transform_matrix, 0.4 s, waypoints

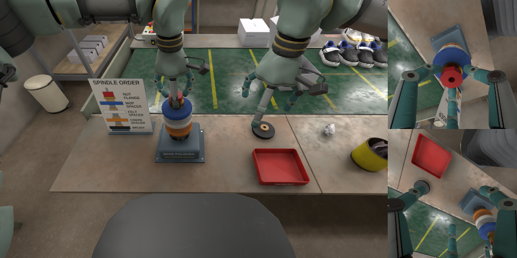R 431 -183 1081, 0 0 -100, -1 100 0, 114, tips 0 -65 146, 56 33 146, -56 33 146. L 509 55 1053, 0 0 -100, -100 -8 0, 50, tips 0 33 147, 29 -17 146, -28 -16 146. Base. Head 0 50. Camera 103 -1 1385, 64 0 -77, 0 -100 0
right matrix: -1.000 -0.008 0.003 0.431 -0.008 1.000 0.000 -0.183 -0.003 0.000 -1.000 1.081; gripper: 0.114; thumb: 0.000 -0.065 0.146; index: 0.056 0.033 0.146; middle: -0.056 0.033 0.146
left matrix: 0.085 -0.996 0.000 0.509 -0.996 -0.085 0.002 0.055 -0.002 -0.001 -1.000 1.053; gripper: 0.050; thumb: 0.000 0.033 0.147; index: 0.029 -0.017 0.146; middle: -0.028 -0.016 0.146
base: 0.000 0.000 0.000
head: 0.000 0.873

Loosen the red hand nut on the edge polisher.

right matrix: -1.000 -0.008 0.002 0.431 -0.008 1.000 0.000 -0.183 -0.002 0.000 -1.000 1.081; index: 0.056 0.032 0.146; middle: -0.056 0.032 0.146
left matrix: 0.090 -0.996 -0.001 0.509 -0.996 -0.090 -0.002 0.056 0.002 0.001 -1.000 1.053; gripper: 0.035; thumb: 0.000 0.024 0.146; index: 0.020 -0.012 0.145; middle: -0.020 -0.012 0.145
head: 0.000 0.871
